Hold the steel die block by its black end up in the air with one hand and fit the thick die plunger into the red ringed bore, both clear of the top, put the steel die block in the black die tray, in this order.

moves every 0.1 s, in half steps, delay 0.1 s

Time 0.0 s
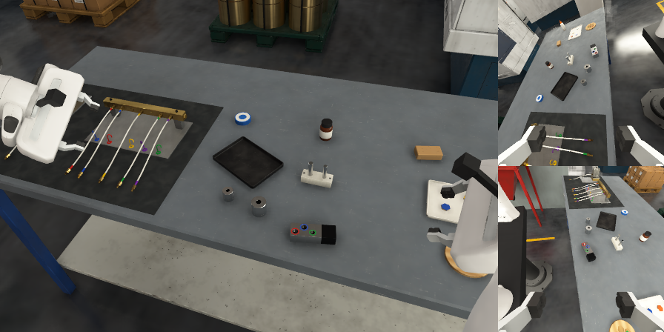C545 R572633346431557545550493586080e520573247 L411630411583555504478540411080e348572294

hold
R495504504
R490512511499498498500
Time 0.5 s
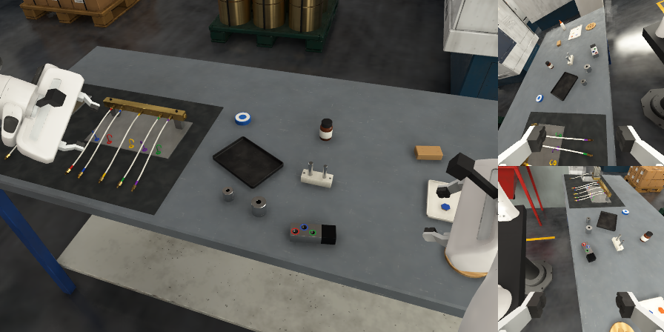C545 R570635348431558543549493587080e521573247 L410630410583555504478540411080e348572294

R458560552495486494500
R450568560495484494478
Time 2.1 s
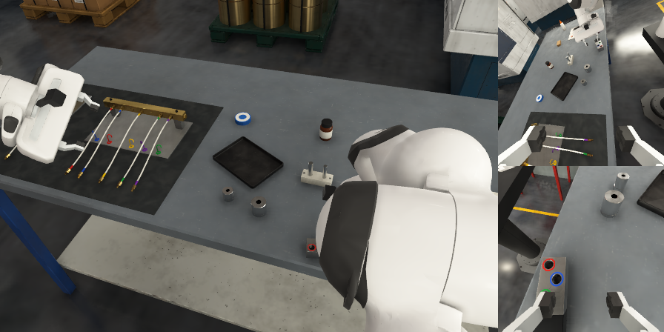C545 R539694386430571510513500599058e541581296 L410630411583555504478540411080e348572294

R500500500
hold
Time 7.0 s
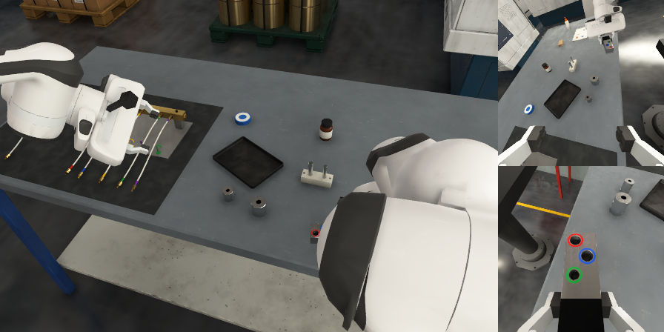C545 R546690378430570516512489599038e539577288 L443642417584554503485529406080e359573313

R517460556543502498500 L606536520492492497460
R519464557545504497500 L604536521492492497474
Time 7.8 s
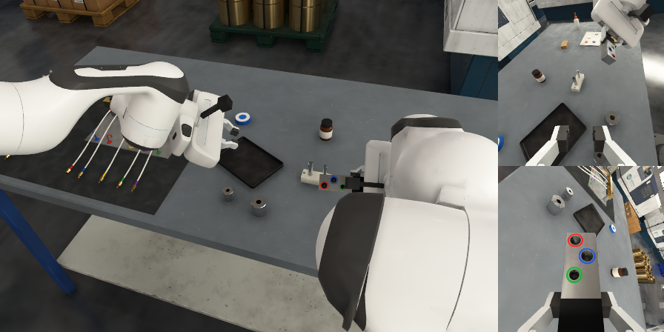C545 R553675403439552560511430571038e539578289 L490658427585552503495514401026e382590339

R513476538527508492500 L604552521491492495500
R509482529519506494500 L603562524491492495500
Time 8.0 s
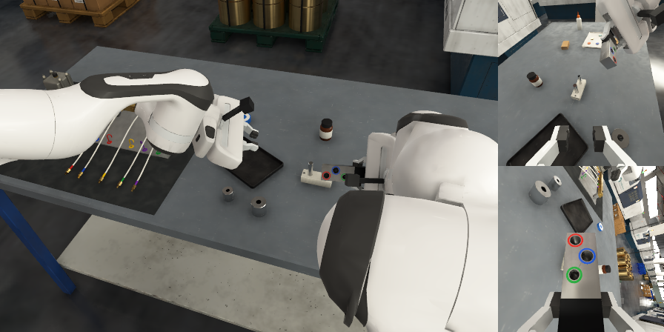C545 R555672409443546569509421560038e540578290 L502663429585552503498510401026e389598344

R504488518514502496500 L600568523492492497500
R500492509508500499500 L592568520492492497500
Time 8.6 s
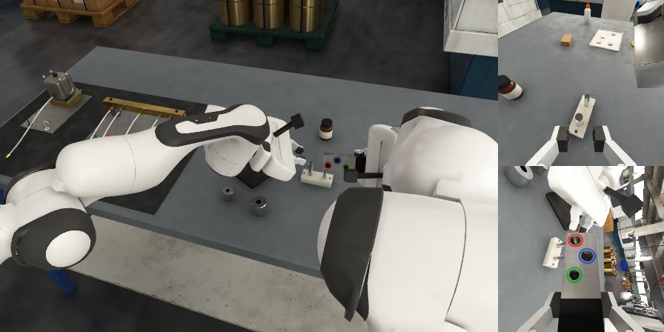C545 R557669413447540575507415551038e540579292 L530685435586551503504499400026e410635351

R499496498501500502500 L503514503
L500506500
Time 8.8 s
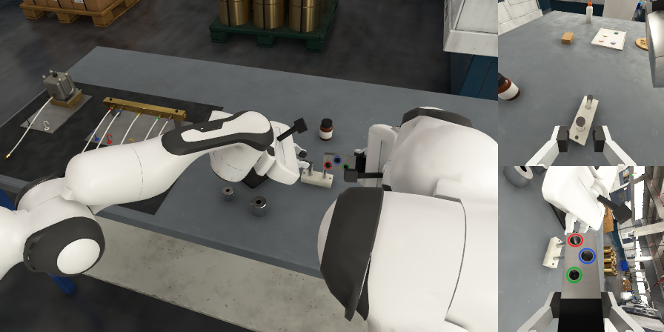C545 R557670413447540575507415551038e540579292 L531687436586551504505500400026e410638351

L500500500
R500498500501500502500
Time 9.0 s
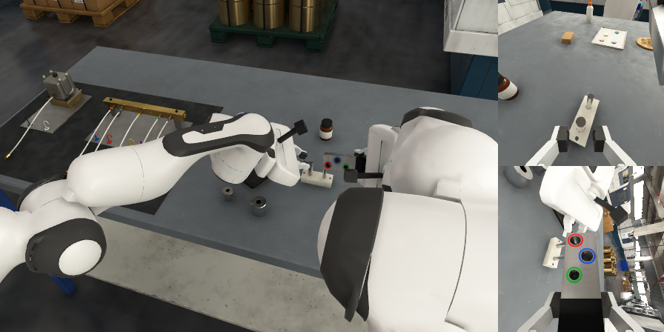C545 R557669413447540575507414551038e540579292 L531688435586550504505500400026e410637351

hold
hold
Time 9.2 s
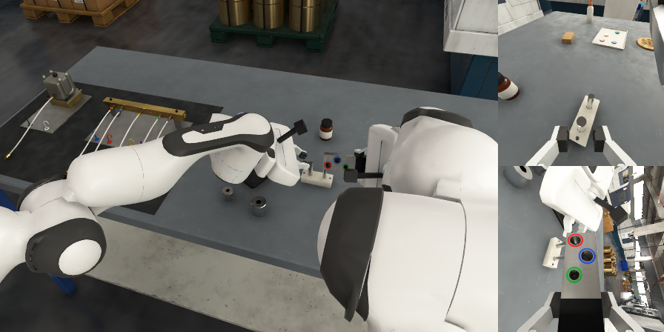C545 R557670413447540575508414551038e540579292 L531688436586550504505500400026e410638351

L504508500
L509518500
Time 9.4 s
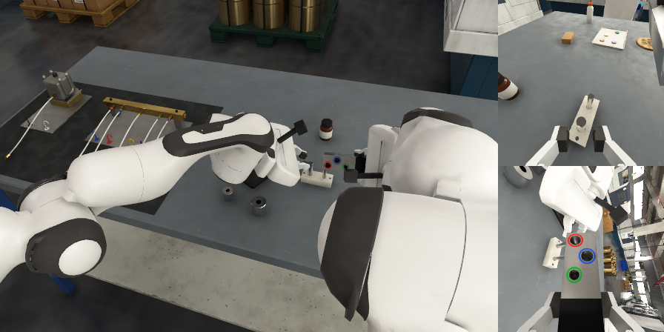C545 R557670413447540575508414551038e540579292 L531688435586550504505500400026e410638351

L513528499
L515526500
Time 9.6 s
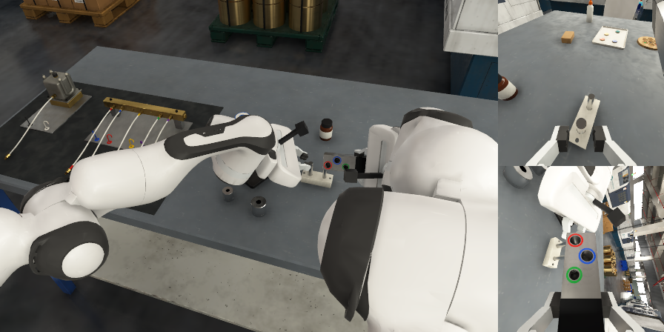C545 R557670413447540575508414551038e540579292 L533690435586550504505500400026e412643351

L516524502
L516522502
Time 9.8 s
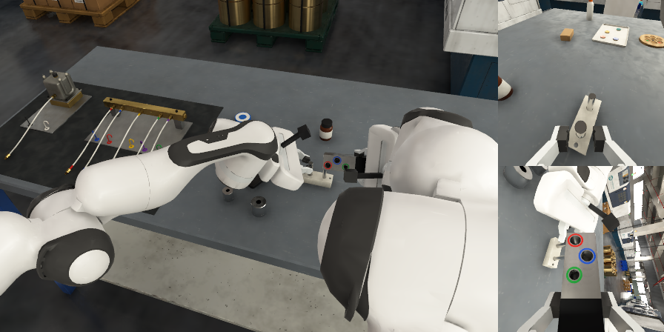C545 R557670413447540575508414551038e540579292 L534693435586550504505500400026e412646351

L512516501
L506510499
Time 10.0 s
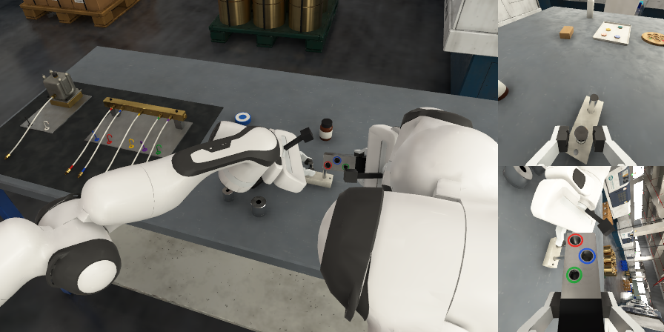C545 R557670413447540575508414551038e540579292 L536695436586551504505500400026e413653350

hold
hold
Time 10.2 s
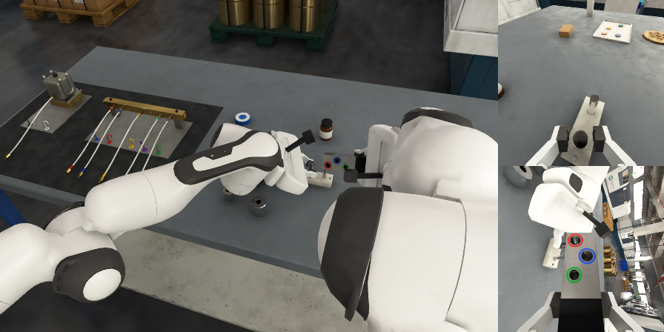C545 R557670413447540575508414551038e540579292 L536696436586550504505500400026e413657350

hold
L500500500500500500473
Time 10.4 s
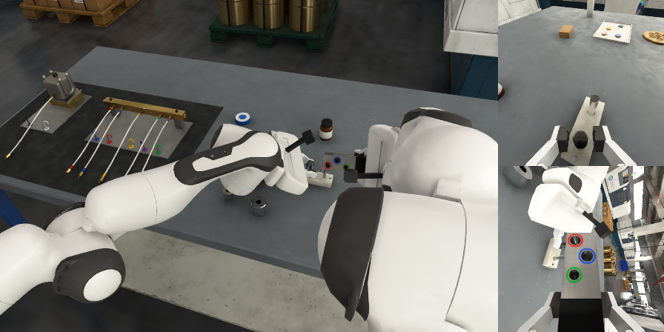C545 R557670413447540575508414551038e540579292 L536696436586550504505500400026e413657350

hold
hold
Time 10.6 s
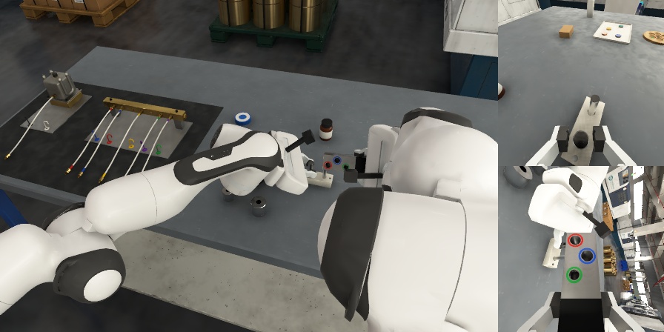C545 R557670413447540575508414551038e540579292 L536696436586550504505500400026e413657350

hold
hold
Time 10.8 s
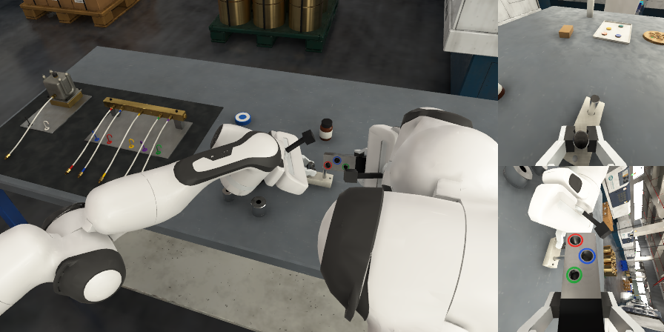C545 R557670413447540575508414551038e540579292 L536696436586550504505500400012e413657350

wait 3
L498492501
L498480501
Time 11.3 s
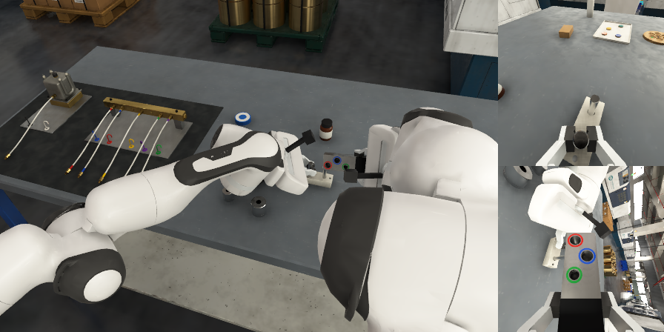C545 R557670413447540575508414551038e540579292 L536696436586550504505500400012e413657350

L500462500
L500448500
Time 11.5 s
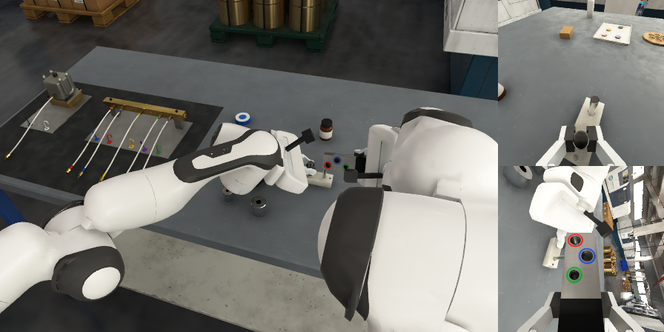C545 R557670413447540575508414551038e540579292 L536695436587550504505500400012e413655350

L499440498503502501500
L497438497
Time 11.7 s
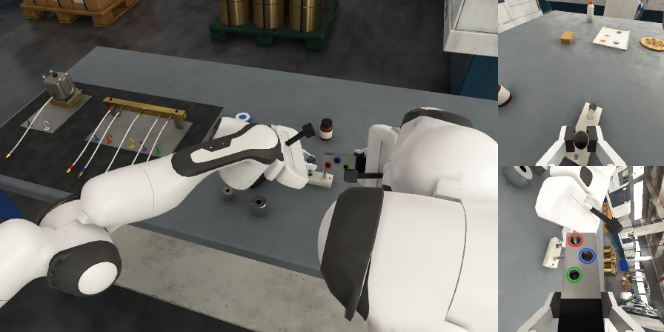C545 R557670413447540575508414551038e540579292 L536687436587550504505500400012e413647350

L491442491511506504500
L484448483519512507500
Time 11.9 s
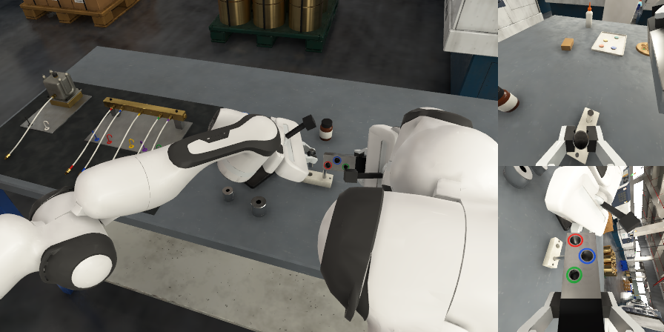C545 R557670413447540575508414551038e540579292 L536682435587550504504501400012e413644350

L477458473526520510500
L472470467533526514500
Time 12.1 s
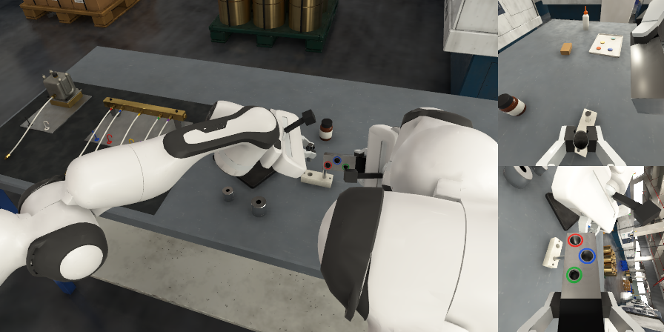C545 R557670413447540575508414551038e540579292 L535677434586551504500509400012e411635349

L467476462538530516500e482422475
R497496499 L467478460538532516500
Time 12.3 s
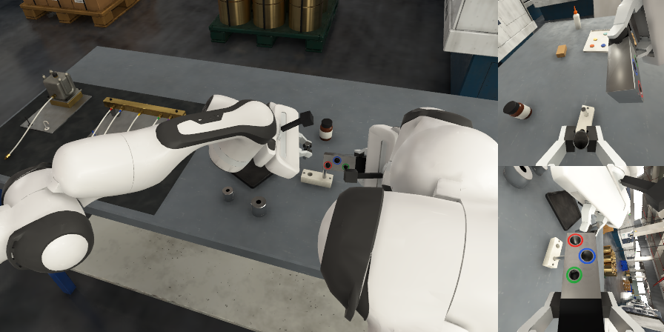C545 R557670413447540575508414551038e540579292 L531673429583555503487525404012e408621346

R494496501 L467478462537532514500
R486496502501500502500 L466478465537532514500
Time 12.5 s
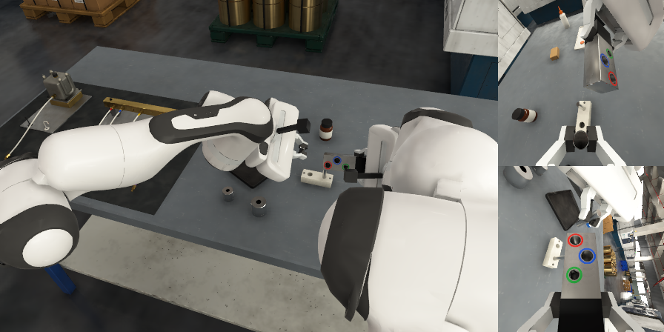C545 R557670413447540575508414551038e540579292 L528671426581558502477535409012e407617345

R477496504 L467478462535534515500
R469496505502498504500 L467478460535536515500
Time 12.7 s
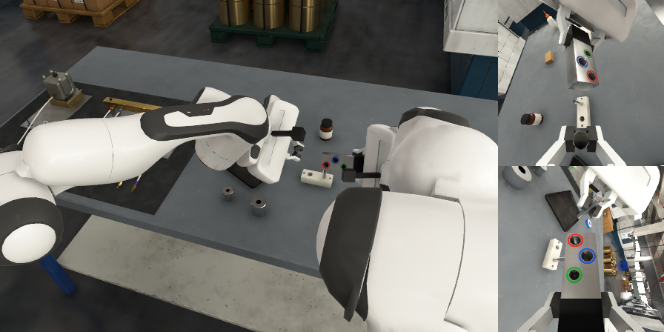C545 R555670414447540575508414551038e540579292 L524668422579562501464546419012e404610343

R459496507 L466478463534536513500
R453496508502496504500 L467478462534536511500
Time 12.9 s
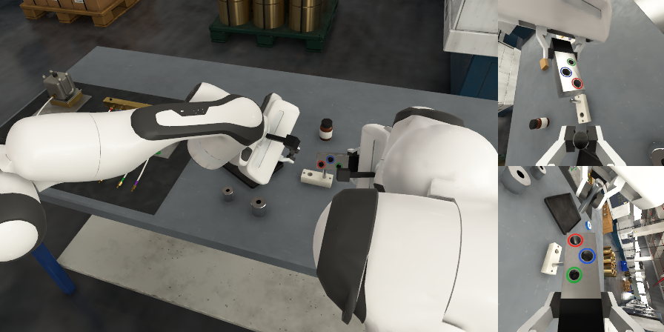C545 R551670415446539574508414551038e539579292 L519665417575567499449557436012e399602339

R448494510502496504500 L469480461532536512500
R448496510502496504500 L473484464532536512500
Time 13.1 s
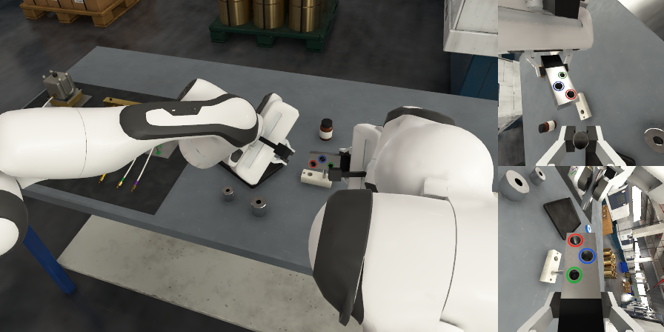C545 R547669415445539574508414551038e538579292 L517663414573569498441561447012e398600337

R451496509 L481490471526532510500
R459496507500498504500 L490498478519526509500
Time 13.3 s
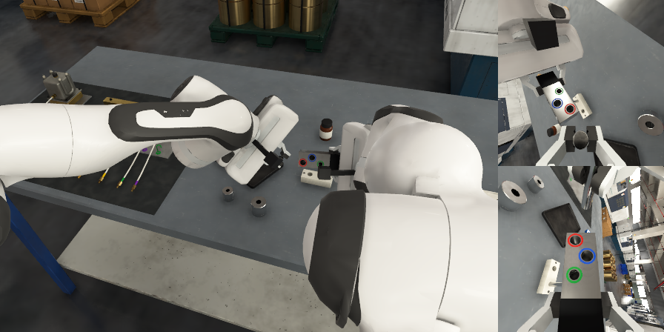C545 R539669417443538573508414550038e536579293 L513661409569573497430564468012e395594334

R468496506 L499508487511516506500
R478498505501498502500 L506512495505508502500
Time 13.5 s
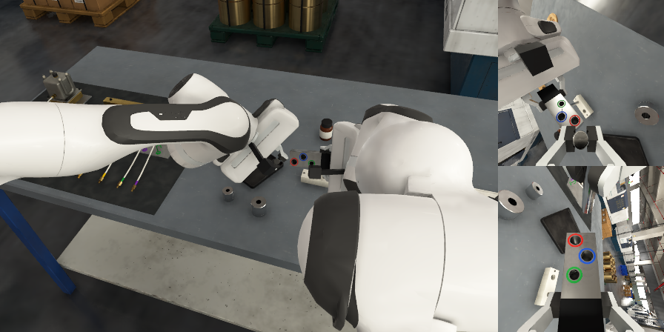C545 R536669418443537573509414551038e536579293 L512661407566575496427564476012e394594334

R486496502 L511514500
R494496501 L512514503
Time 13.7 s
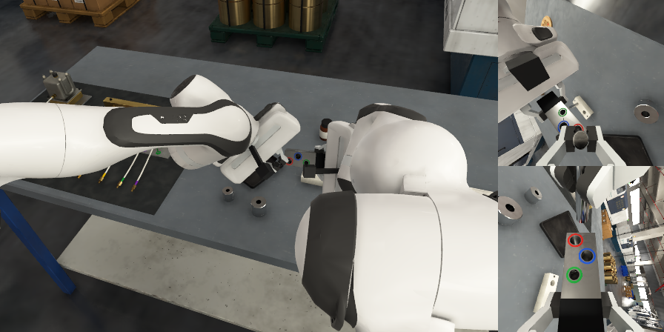C545 R533669418442537573509414551038e536579293 L513662407566575496425564480012e395595334

R497496499 L510512502
L509508500
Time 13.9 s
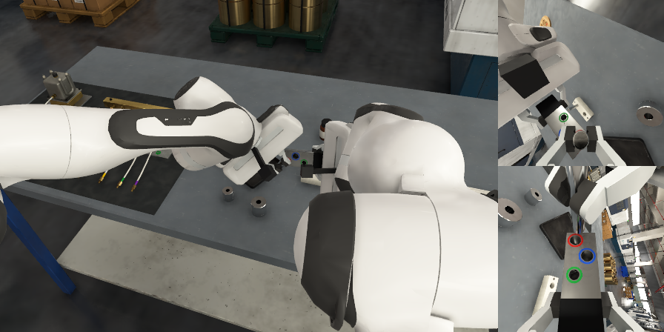C545 R532669419442537572508414551038e535579293 L514665407565576495425564481012e396597335

hold
hold
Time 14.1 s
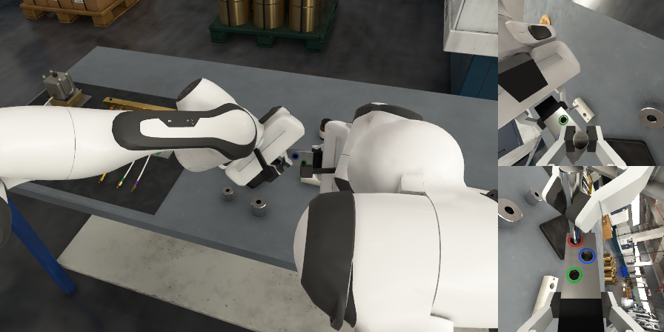C545 R532669418442537572508414551038e535579294 L515665407566575496425564481012e397597335

hold
hold
hold
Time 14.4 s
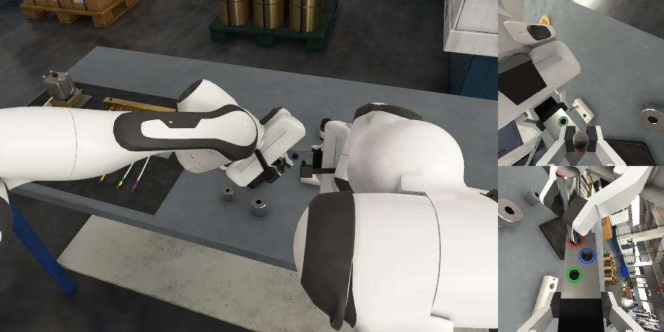C545 R532669418442537572508414551038e535579294 L515665407566575496425564480012e397597335

L499502503502500499500
L500504504
L500504504
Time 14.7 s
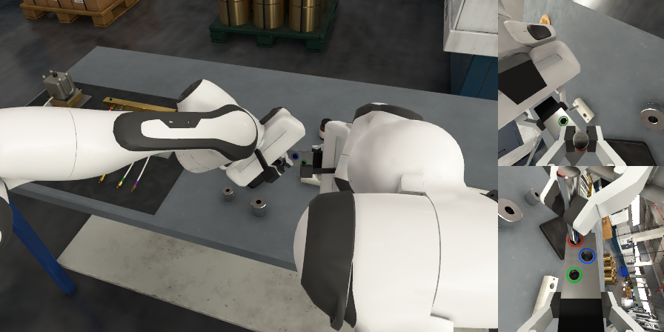C545 R532669418442537572508414551038e535579294 L515665407566575496426564481012e397597335

L502502504
L502500504
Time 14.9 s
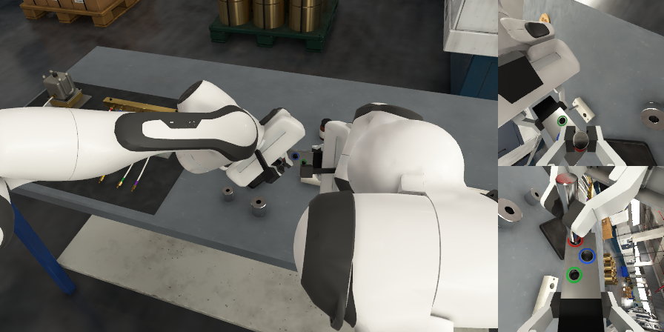C545 R532669419442537572508414551038e535579294 L515666408566575496426564481012e397597335

L502502504
hold
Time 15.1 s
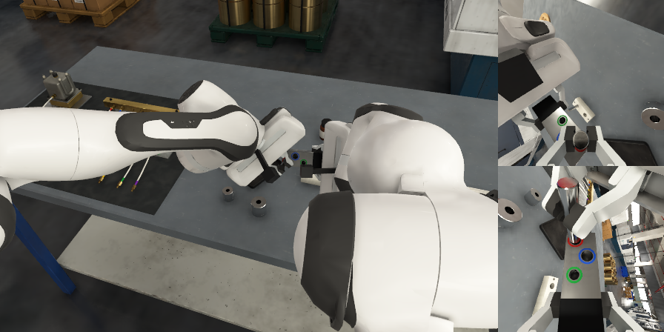C545 R532669418442537572508414551038e535579294 L515666408566575496426564481012e397598336

L499500503
L499500503
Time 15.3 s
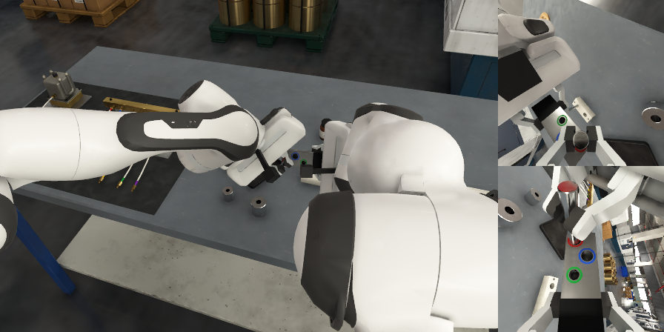C545 R532669418442537572508414551038e535579294 L515666409566575496426564481012e397598336

hold
L501502502
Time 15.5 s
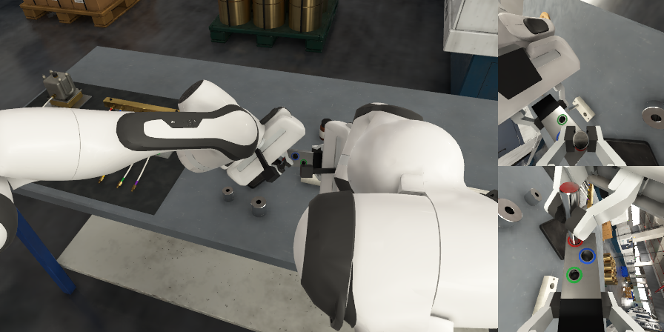C545 R532669418442537572508414551038e535579294 L515666409566575496426564481012e397598336

hold
L500502504
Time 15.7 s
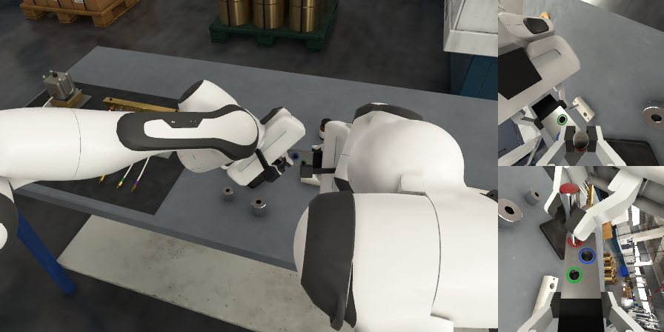C545 R532669419442537572508414551038e535579294 L515666409566575496426564481012e398598336

L500502504
R502496499
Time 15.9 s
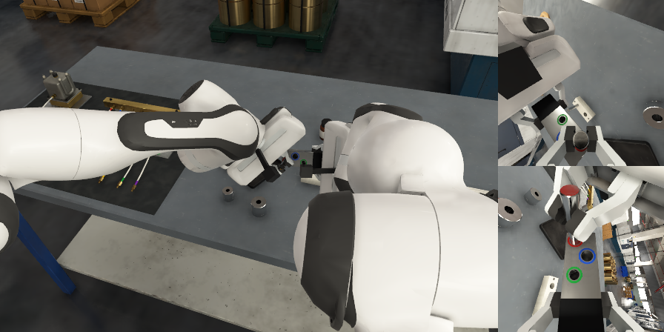C545 R532669419442537572508414551038e535579294 L516667410566575496426564481012e398599337

hold
hold
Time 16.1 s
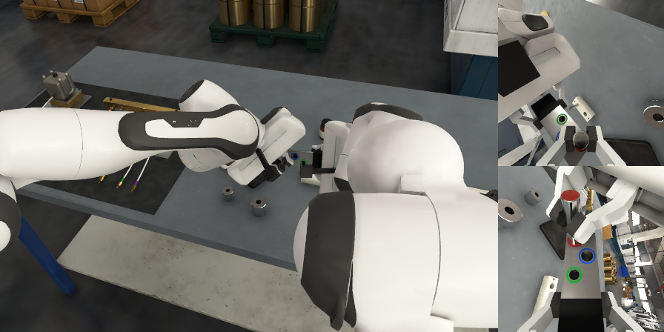C545 R532669419442537572508414551038e535579294 L516667410566575496426564481012e398599337

L499502503
L500502504
L501504506500502500500
